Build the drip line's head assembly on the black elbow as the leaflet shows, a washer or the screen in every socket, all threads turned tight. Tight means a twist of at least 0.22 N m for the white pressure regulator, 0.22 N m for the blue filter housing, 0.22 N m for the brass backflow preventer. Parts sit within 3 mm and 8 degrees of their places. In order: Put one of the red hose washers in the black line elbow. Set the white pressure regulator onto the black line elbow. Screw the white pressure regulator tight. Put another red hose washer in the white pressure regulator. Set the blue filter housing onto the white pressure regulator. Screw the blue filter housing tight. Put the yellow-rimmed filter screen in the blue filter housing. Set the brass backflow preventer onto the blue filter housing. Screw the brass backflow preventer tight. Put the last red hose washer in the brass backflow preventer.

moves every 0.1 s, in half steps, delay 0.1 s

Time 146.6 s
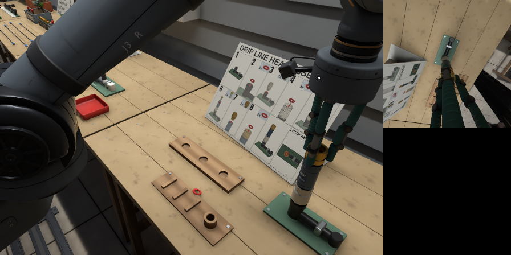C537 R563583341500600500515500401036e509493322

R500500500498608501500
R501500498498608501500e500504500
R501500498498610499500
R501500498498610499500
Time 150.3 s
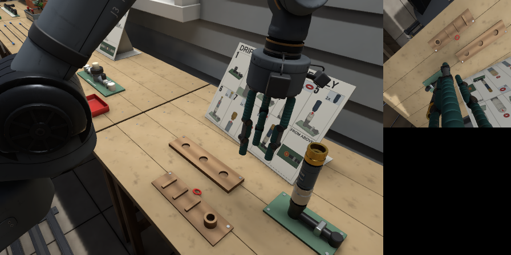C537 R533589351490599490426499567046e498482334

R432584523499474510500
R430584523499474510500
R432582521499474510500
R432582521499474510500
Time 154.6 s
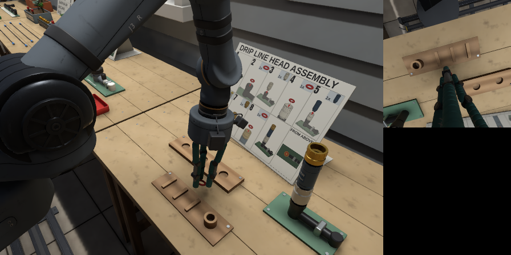C537 R508621360490599491408494539024e498493351

R573420476500538494500
R575422474498538493500
R577420475498540493500
R579420476500540494500
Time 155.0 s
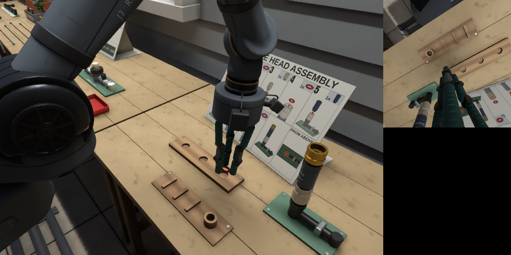C537 R523603355492599494421498561024e497484338

R577420475500538494500
R577422475500538494500
R577422475502540494500
R581426474502542494500
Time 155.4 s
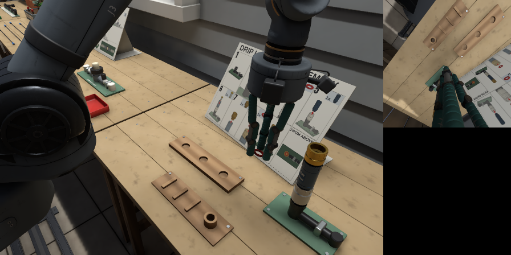C537 R539586349495600496442500581024e498481331

R581438474502540494500
R575460476502536494500
R565482480502532494500
R545500485501524496500
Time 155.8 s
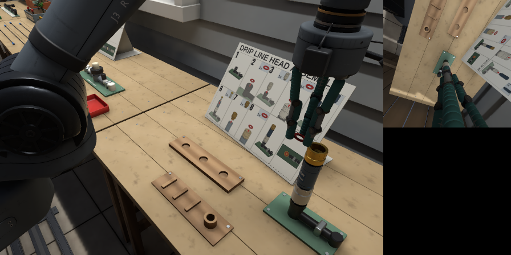C537 R556572344498600499468501595024e503484327

R529508491501516498500
R514508495
R504504499501502498500
R500500500
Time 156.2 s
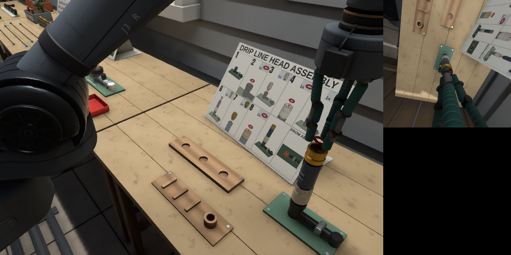C537 R563573342499600499480500598024e507488326

hold
hold
hold
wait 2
R500502500499500496500
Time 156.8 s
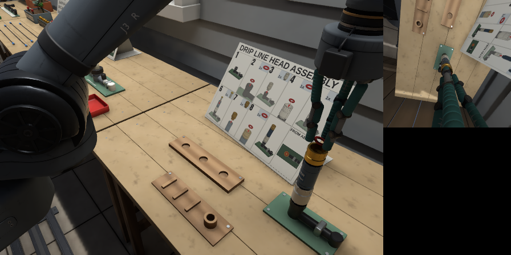C537 R563573342500600500480500598024e507488326

R500506500498500493500
R500508500497500489500
R500510500497500489500e481484495
R498508499496500491500
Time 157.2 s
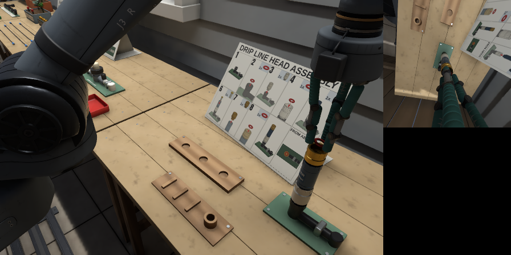C537 R563574341505600498480503598024e505485327

R499506498497500495510
R500502500501500498509
hold
hold
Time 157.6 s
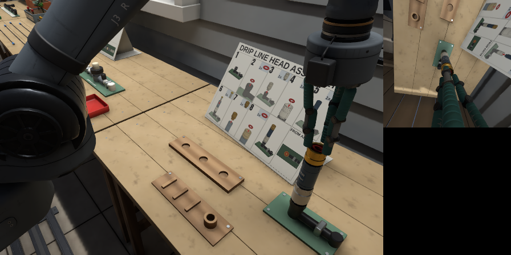C537 R563576341509600497480505598030e503484326

hold
hold
hold
R500492500500500500503
R500480500500500500510
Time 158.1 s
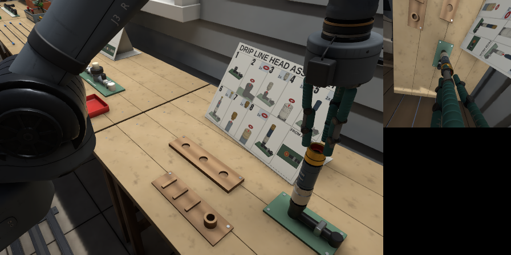C537 R563575341509600497480505598033e503484326

R494464498
R486454496500500500516
R473452493
R456462486500500500518
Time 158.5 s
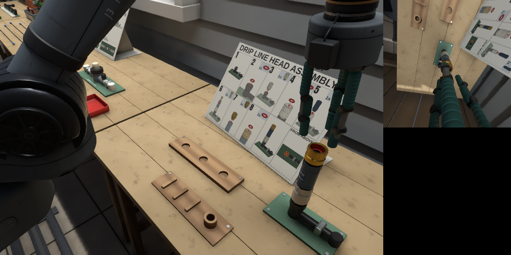C537 R561567341510599497481505598050e500481325

R441474482
R431484478499500502516
R426488476
R425490478499500502515
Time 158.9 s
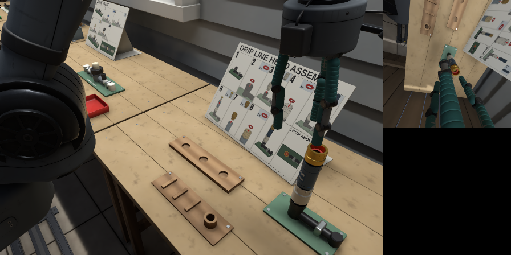C537 R548562337510599497480505598071e489473321

R433492480
R443492483498500501505
R460494487
R475498493
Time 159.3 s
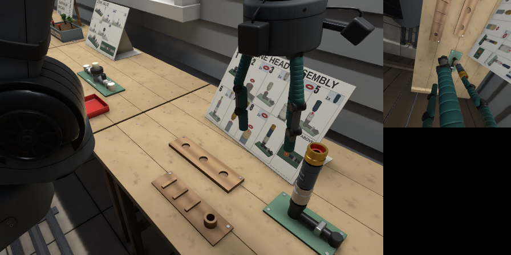C537 R534560332511599497480505598085e475467316

R490500497
R498500499
hold
hold
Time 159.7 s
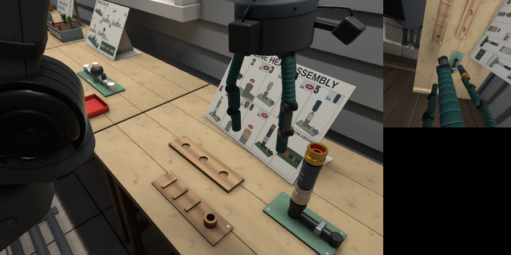C537 R532560332510599496480505598085e473466315

hold
hold
hold
hold
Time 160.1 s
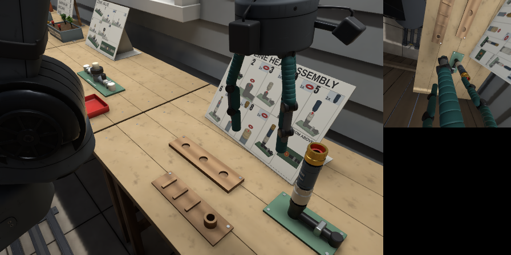C537 R532560332510599496480506598085e473466316

hold
hold
hold
hold
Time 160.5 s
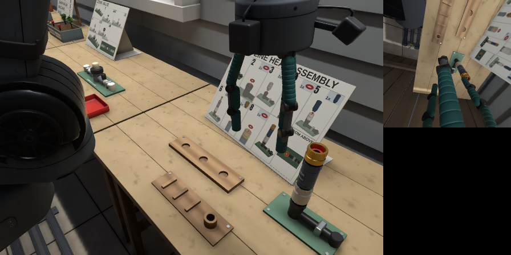C537 R532560332510599496480506598085e473466316

done
